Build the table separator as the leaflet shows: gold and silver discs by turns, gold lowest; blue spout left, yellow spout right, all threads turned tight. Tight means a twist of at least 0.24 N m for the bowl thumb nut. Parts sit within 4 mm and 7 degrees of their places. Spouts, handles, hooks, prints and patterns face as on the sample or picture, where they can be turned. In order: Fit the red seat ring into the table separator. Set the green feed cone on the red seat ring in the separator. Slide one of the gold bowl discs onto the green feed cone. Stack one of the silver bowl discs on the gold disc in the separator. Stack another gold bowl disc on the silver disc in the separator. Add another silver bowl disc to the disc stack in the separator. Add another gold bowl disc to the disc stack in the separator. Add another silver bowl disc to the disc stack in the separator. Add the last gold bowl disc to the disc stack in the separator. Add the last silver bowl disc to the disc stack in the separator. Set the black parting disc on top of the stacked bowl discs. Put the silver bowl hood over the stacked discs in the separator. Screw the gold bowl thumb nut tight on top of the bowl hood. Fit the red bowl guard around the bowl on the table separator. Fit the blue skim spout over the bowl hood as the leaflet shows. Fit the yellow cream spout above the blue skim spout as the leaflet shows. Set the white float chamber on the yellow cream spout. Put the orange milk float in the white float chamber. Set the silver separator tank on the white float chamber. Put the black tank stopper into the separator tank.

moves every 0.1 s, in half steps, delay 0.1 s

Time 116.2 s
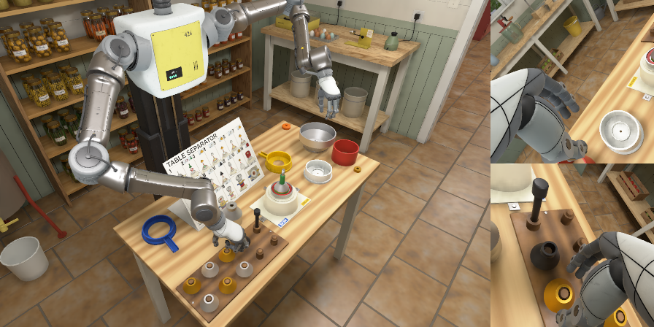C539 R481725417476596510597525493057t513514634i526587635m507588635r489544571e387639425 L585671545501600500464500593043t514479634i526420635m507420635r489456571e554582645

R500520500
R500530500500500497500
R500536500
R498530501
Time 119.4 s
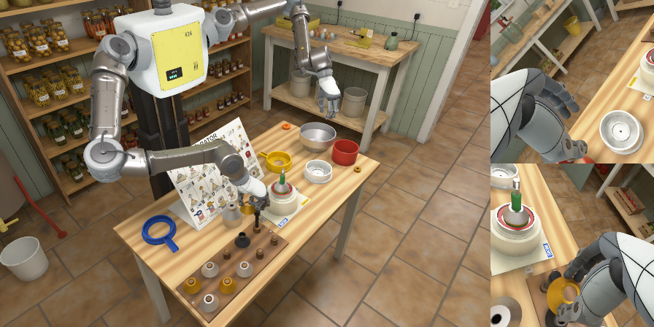C539 R505698445479597513597522493039t514522634i526574636m507579636r489545564e403636424 L585671545501600500464500593043t514479634i526420635m507420635r489456571e554582645

R560460573t500507499
R560460573t500506499e573496516
R560462573502500499500t500505499r500500501e578494520
R558464574t500505499e576496524
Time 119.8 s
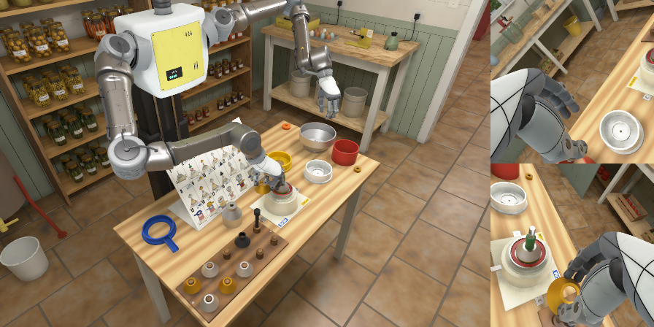C539 R519689461480597515598521493039t514522634i526574636m507579636r489545564e419636428 L585671545501600500464500593043t514479634i526420635m507420635r489456571e554582645

R559468575503498498500t500506500
R559472575t500506500m500496499r500500501
R555488569502500496500t500506500
R548504559t500506499
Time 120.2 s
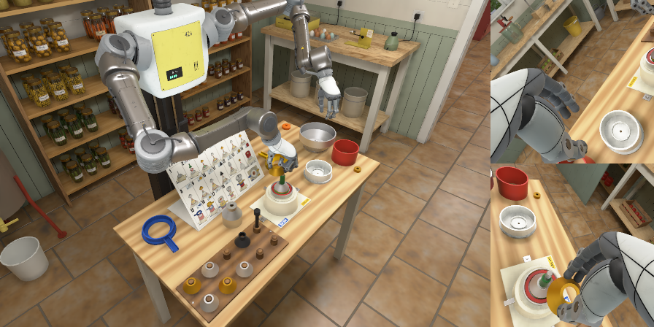C539 R532684477481597516598520494039t514521635i526574636m507579636r489545565e434636435 L585671545501600500464500593043t514479634i526420635m507420635r489456571e554582645

R530516538t500506499
R510520517503500498500t500507499m500495499
R499514506t500506499m500496499
Rt500506499
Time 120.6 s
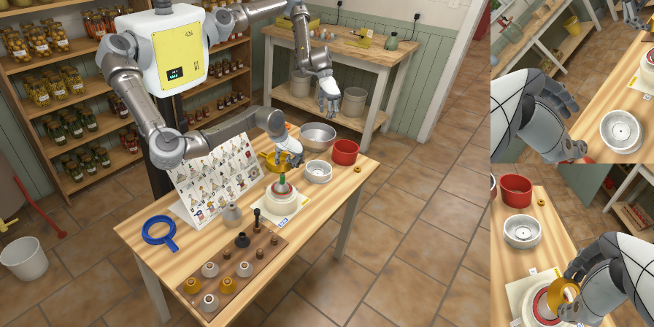C539 R537688483482597518598519495039t514521635i526574636m507579636r489545565e438639440 L585671545501600500464500593043t514479634i526420635m507420635r489456571e554582645

Rt500506499
R497498500t500506499
Rt499506499
R499500498498500504500t499506499
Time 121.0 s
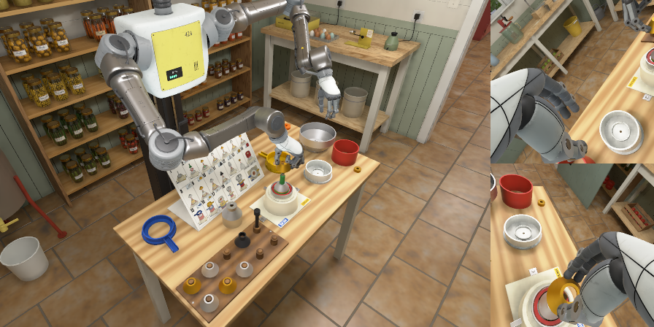C539 R537688483482597518598519495039t514522634i526574636m507579636r489545565e438639440 L585671545501600500464500593043t514479634i526420635m507420635r489456571e554582645

R499506498497500507500t499506499
R500520500499500508500t499506499
R498536501499500508500t499506499i500499500
R498548501499500506500t499506499
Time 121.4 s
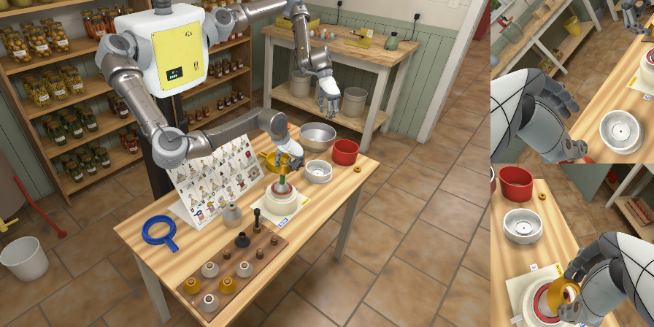C539 R537693482476596516597525494039t514522634i526574636m507579636r489545565e441639442 L585671545501600500464500593043t514479634i526420635m507420635r489456571e554582645

R498554501t499506499
R497546500t499505499
R496532501t499505499m500495498
R496530501t499505499
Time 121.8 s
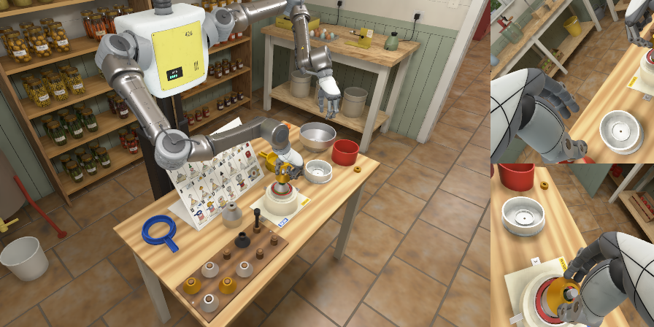C539 R537703482475595516596526494039t514521634i526574636m507579636r489545565e441644445 L585671545501600500464500593043t514479634i526420635m507420635r489456571e554582645

R497532500t499506499
R497532500t499506499e504508509
R497530500t499506499
R497522500t499506499
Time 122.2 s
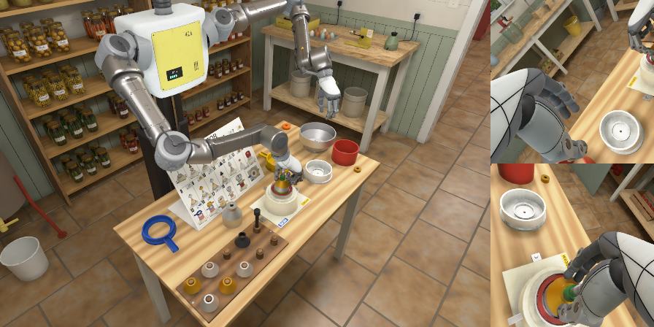C539 R537710482475596516596526494039t514521634i526574636m507579636r489545565e441646447 L585671545501600500464500593043t514479634i526420635m507420635r489456571e554582645

R497514500t500505499m500497499
R496506501t500502500m500499500
R496502501t500499500i500501500m500501500
R497500500
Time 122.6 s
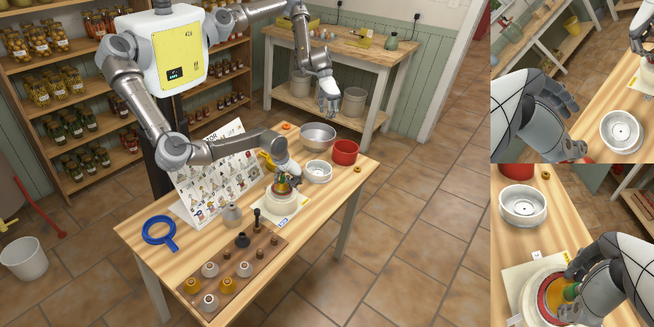C539 R537713482475596516596526494040t514520634i526574636m507579636r489545565e440647447 L585671545501600500464500593043t514479634i526420635m507420635r489456571e554582645

Rt500499500i500502500m500501500
Rt500499500m500501500
Rt499497500i500503500m500503500
Rt499495500i500506500m500505500r500499502
Ri500508500m500503500r500499504
Rr500499504
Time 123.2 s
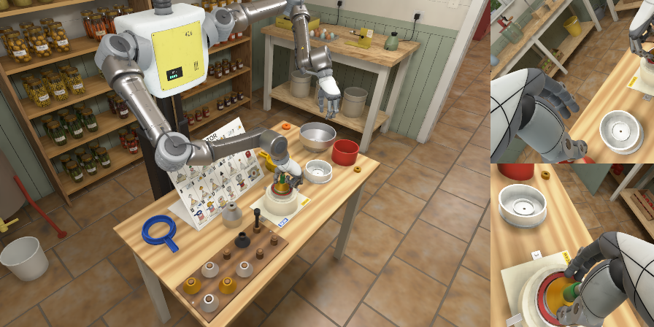C539 R537713482475596516596526494049t513516634i526579636m507584636r489544566e440647448 L585671545501600500464500593043t514479634i526420635m507420635r489456571e554582645

R497492500r500500504
R497480500r500500502
R494470492500502500500t500502500
R485464479500504500500t501503500r500500501
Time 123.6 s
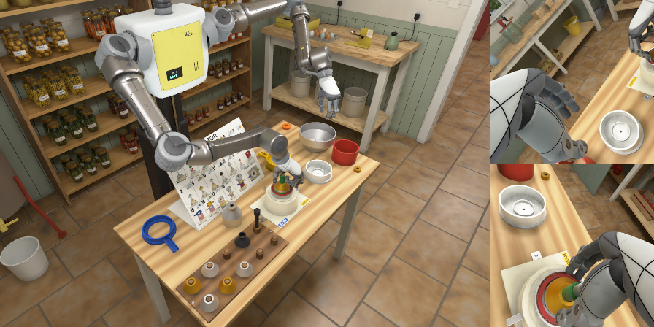C539 R537710482476596516596526494053t513514634i526584636m507584636r489544571e440646446 L585671545501600500464500593043t514479634i526420635m507420635r489456571e554582645

R472468454497504500500t500499500i500503500m500503500
R459478426497504500500
R453490411500504500500t500498500
R449498406500504500500
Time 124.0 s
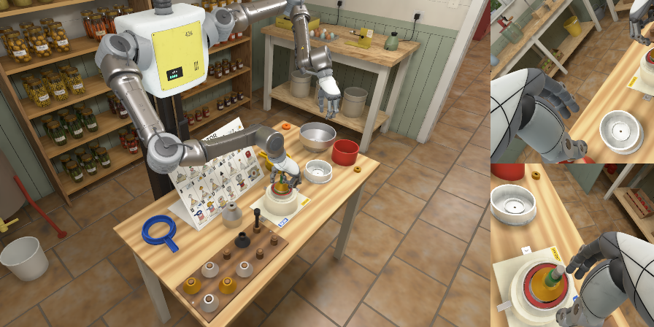C539 R531705470476596516596525490056t513514634i526586636m507587636r489544571e431643438 L585671545500600500464500593043t514479634i526420635m507420635r489456571e554582645

R449500406500504500500e450480462
R450502407498504501500e450476465
R450502407497504500500
R449504406498504501500
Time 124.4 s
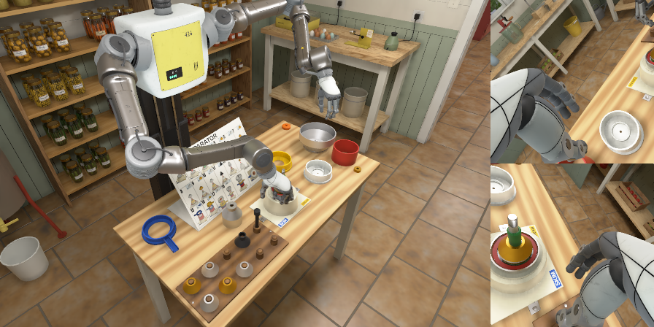C539 R521705449477596516596525487056t513514634i526587636m507587636r489544571e419639430 L585671545501600500464500593043t514479634i526420635m507420635r489456571e554582645

R449506406498504501500
R450506407497504500500
R450506407499506498500
R450510407
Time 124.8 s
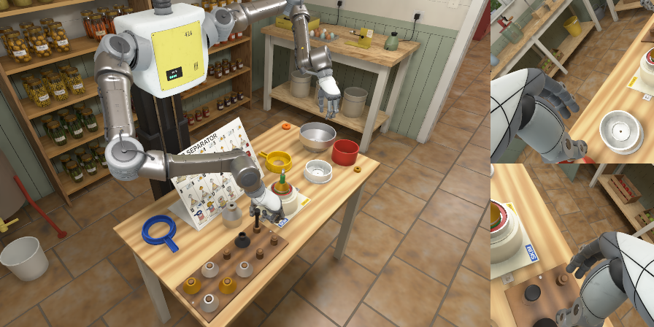C539 R510707428478596515596525484056t513514634i526587636m507587636r489544571e409636425 L585671545501600500464500593043t514479634i526420635m507420635r489456571e554582645

R450522410498504501500
R452532414497506500500
R459544426497506500500e493504500
R468558442497506500500e506514508
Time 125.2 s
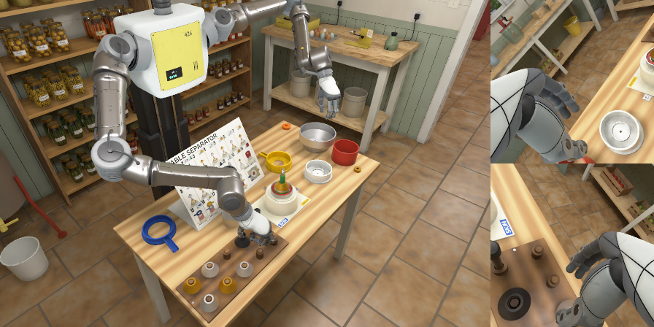C539 R501713409478596516595524480056t513514634i526587636m507587636r489544571e404635424 L585671545501600500464500593043t514479634i526420635m507420635r489456571e554582645

R479558464497506500500e512522513
R489544485497504500500
R496526498
hold
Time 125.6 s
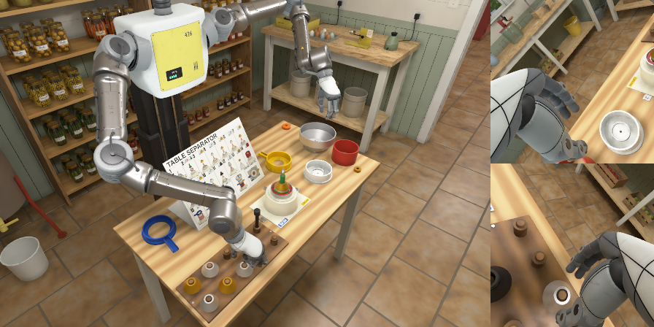C539 R497724402479597515594524477056t513514634i526587636m507587636r489544571e405639426 L585671545501600500464500593043t514479634i526420635m507420635r489456571e554582645

hold
hold
hold
R497508500
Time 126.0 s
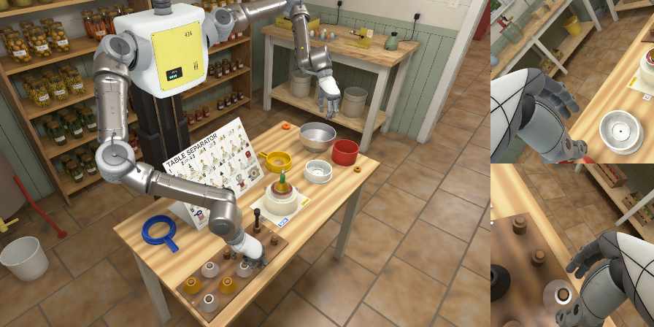C539 R497725402479597515594524477056t513514634i526587636m507587636r489544571e405639426 L585671545501600500464500593043t514479634i526420635m507420635r489456571e554582645

R498520501
R498532501
R498536501497500500500
R496530501
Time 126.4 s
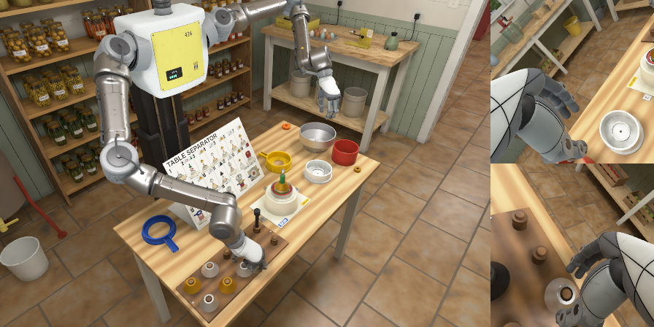C539 R497731402479597514594524476056t513514634i526587636m507587636r489544571e408642429 L585671545501600500464500593043t514479634i526420635m507420635r489456571e554582645

R497520502t500503500i500498500m500498500
R498508501t501506500i500494500m500494500
R497502500
R497500500t501505500i500494500m500494500
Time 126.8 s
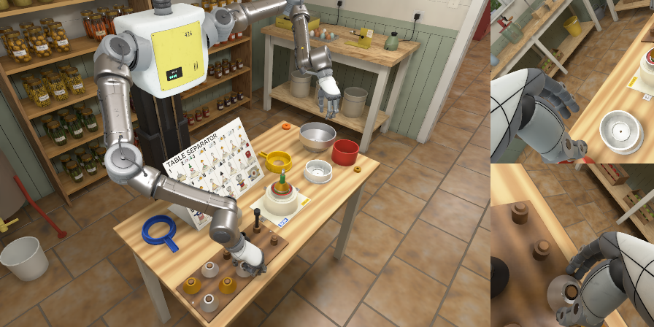C539 R497734402479597514594524476047t513519634i526582636m507582636r489544571e409644430 L585671545501600500464500593043t514479634i526420635m507420635r489456571e554582645

Rt501504500i500493500m500494500
Rt500499500i500493500m500499500
Ri500493499
Rt500505499i499498499m500497499r500500499
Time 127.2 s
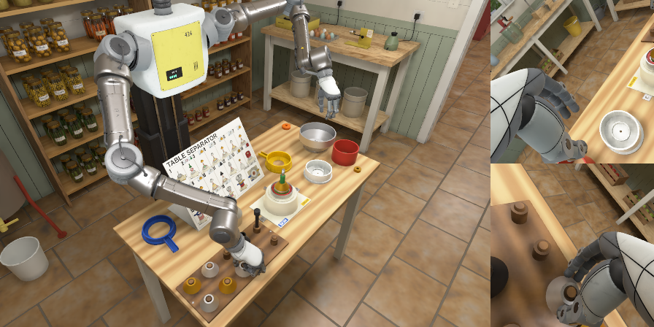C539 R497734402479597514594524476043t513518634i526576636m507580636r489544571e409644430 L585671545501600500464500593043t514479634i526420635m507420635r489456571e554582645

Rt501509499i499499499m500495499r500500497
Rt501509499m500496499
Rt501508499i500498500r500500497
Rt500507499r500500497
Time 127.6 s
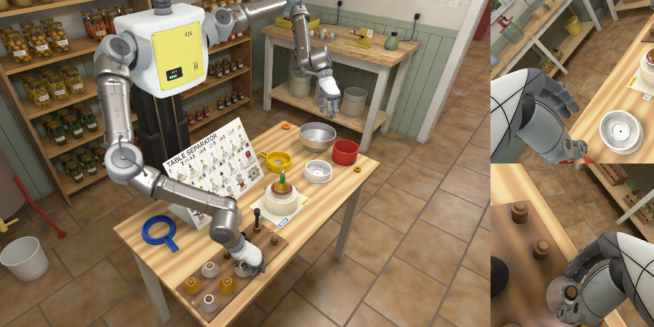C539 R497734402479597514594524476041t514520634i526576635m507579635r489544568e409644430 L584671545501600500464500593043t514479634i526420635m507420635r489456571e554582645

Rt500506499r500500497
R498498501t500506499r500500497
R498488501
R498474501t500507499r500501498
